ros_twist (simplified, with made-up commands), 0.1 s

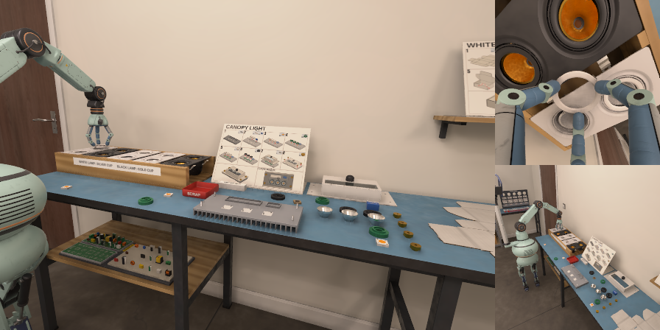R 39 -591 940, 0 1 -100, 92 40 0, 55, tips 0 -35 146, 30 18 146, -31 20 146. Base. Camera -1104 465 1150, 29 -93 -22, -95 -30 3

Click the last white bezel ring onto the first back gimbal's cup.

twist: {linear: {x: 0.159, y: -0.158, z: 0.005}, angular: {x: 0.00, y: 0.00, z: 0.00}}
gripper: {position: 0.041}
thumb: {thumb_x: 0.000, thumb_y: 0.000, thumb_z: 0.000}
index: {index_x: 0.000, index_y: 0.000, index_z: 0.000}
middle: {middle_x: 0.000, middle_y: 0.000, middle_z: 0.000}
cmd_vel: {linear: {x: 0.000, y: 0.000}, angular: {z: 0.00}}
